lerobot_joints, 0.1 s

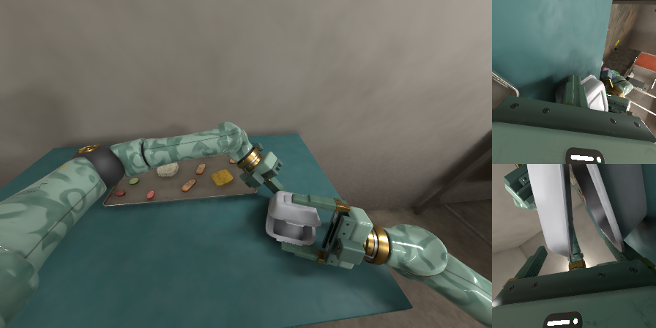R joints 54 50 -58 124 -53 36 23, 419 -15 91, -5 100 0, -32 -1 -95, 110. L joints 90 36 -78 98 129 -66 59, 533 10 36, -11 -75 -65, -11 -64 76, 0. Torso joints 162. Base. Head 17 41. Camera 232 25 400, 72 22 -66, 30 -96 0
{"right_j1.pos": 54.5, "right_j2.pos": 50.2, "right_j3.pos": -57.9, "right_j4.pos": 123.8, "right_j5.pos": -53.1, "right_j6.pos": 36.0, "right_j7.pos": 22.5, "right_grip.pos": 100, "left_j1.pos": 89.9, "left_j2.pos": 36.0, "left_j3.pos": -77.9, "left_j4.pos": 97.8, "left_j5.pos": 128.8, "left_j6.pos": -65.7, "left_j7.pos": 58.7, "left_grip.pos": 0, "t1.pos": 162.3, "forward.pos": 0.0, "left.pos": 0.0, "turn_left.pos": 0.0, "pan.pos": 17.2, "tilt.pos": 41.4}

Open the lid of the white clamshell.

{"right_j1.pos": 51.8, "right_j2.pos": 50.5, "right_j3.pos": -56.7, "right_j4.pos": 125.8, "right_j5.pos": -55.3, "right_j6.pos": 34.3, "right_j7.pos": 16.2, "right_grip.pos": 100, "left_j1.pos": 89.7, "left_j2.pos": 34.8, "left_j3.pos": -77.0, "left_j4.pos": 93.2, "left_j5.pos": 132.5, "left_j6.pos": -69.0, "left_j7.pos": 55.6, "left_grip.pos": 0, "t1.pos": 162.3, "forward.pos": 0.0, "left.pos": 0.0, "turn_left.pos": 0.0, "pan.pos": 17.0, "tilt.pos": 41.3}
